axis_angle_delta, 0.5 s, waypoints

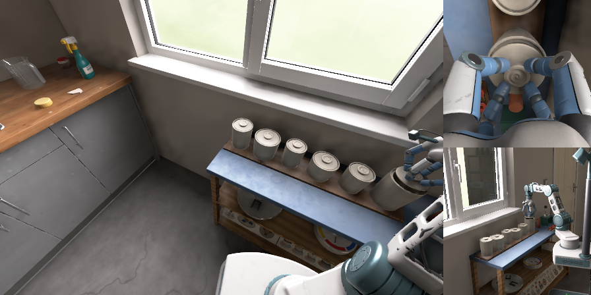R 488 -376 944, 0 0 -100, 47 -88 0, 36, tips 0 -28 157, 27 0 157, 0 27 157, -28 0 157. Base. Camera 17 181 1443, 66 15 -74, 22 -97 0

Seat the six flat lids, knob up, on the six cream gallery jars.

position: 0.0 0.1 -1.8; gripper: 2.1; thumb: 0.0 0.9 -0.3; index: -1.3 -0.1 -0.6; middle: 0.0 -1.3 -0.5; ring: 1.5 -0.1 -0.6
base: 0.0 0.0 0.0
